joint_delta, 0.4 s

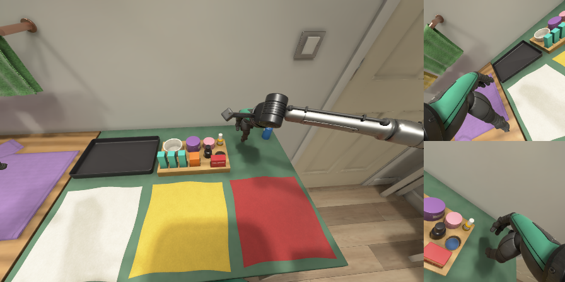R joints 92 54 -93 113 42 -64 72, 567 -159 907, 13 3 -99, 99 -1 13, 39, tips 15 20 125, 24 73 126, 6 74 126, -10 41 66, -21 39 59. L joints 107 125 -83 136 89 -67 11, 330 432 1009, -1 1 -100, -100 0 1, 96, tips 15 12 123, 21 -106 124, 4 -106 125, -13 -107 122, -28 -104 102. Torso joints 229. Base. Head -5 36. Camera 149 -7 1283, 71 -7 -70, -9 -100 1

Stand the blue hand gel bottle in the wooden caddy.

R527519498392607559360502t500500500i499501500m500501500r500500500l500500499 L500500501500501499500500 E500500
